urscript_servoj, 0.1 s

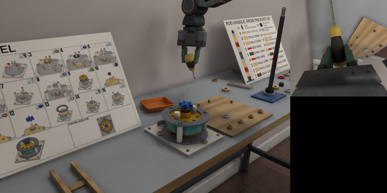R joints 0 47 65 6 70 -119, 633 19 896, -3 10 -99, -90 -44 -1, 33. Torso joints 425. Base. Camera 57 778 1119, 68 -63 -36, -68 -73 -1
servoj([-0.0004, 0.8223, 1.1332, 0.1043, 1.2202, -2.0683])
rq_move(166)
set_torso([0.425])
set_base([0.000, 0.000, 0.0000])

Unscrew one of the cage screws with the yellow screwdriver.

servoj([0.0745, 0.9177, 0.9109, 0.4204, 1.4344, -1.9139])
rq_move(176)
set_base([0.000, 0.000, 0.0002])
